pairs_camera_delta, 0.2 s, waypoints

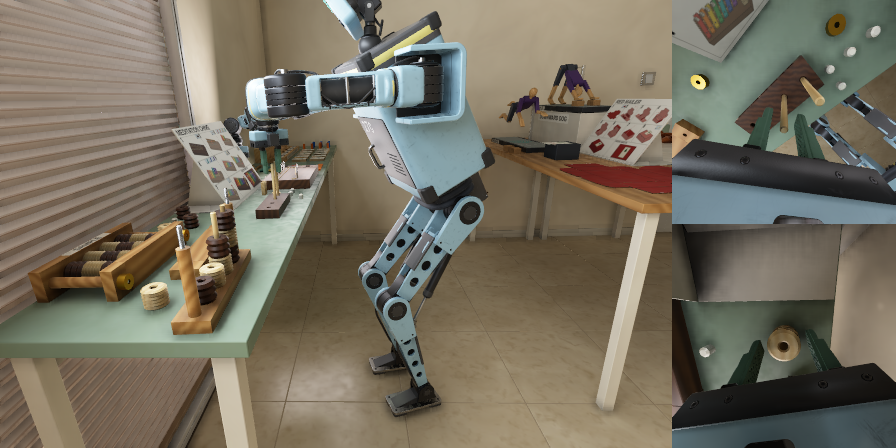R -430 -215 1644, 8 99 12, -99 10 -12, 60. L -204 -175 1193, 4 95 31, 86 -19 47, 32. Base. Camera 1109, -5 -95 -32

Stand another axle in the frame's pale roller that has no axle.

R: rotation rx=+0.0 ry=+0.0 rz=+0.1 | L: position x=+0 y=+9 z=+3 rotation rx=+0.1 ry=+0.0 rz=+0.1 | base forward=+0 left=+0 turn_left=+0.0
